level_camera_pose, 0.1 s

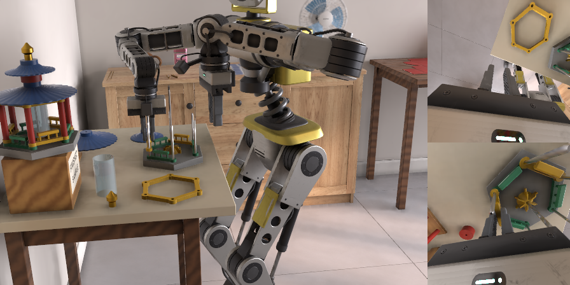R -207 483 1464, 0 100 0, 99 0 12, 11. L -3 344 1163, 0 100 0, -27 0 96, 22. Base. Camera 1358, -1 33 94, 100 2 0
R448621616500600500599500512011 L499586541500600500473500596022 B500500500

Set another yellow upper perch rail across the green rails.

R448624616500600500599500512000
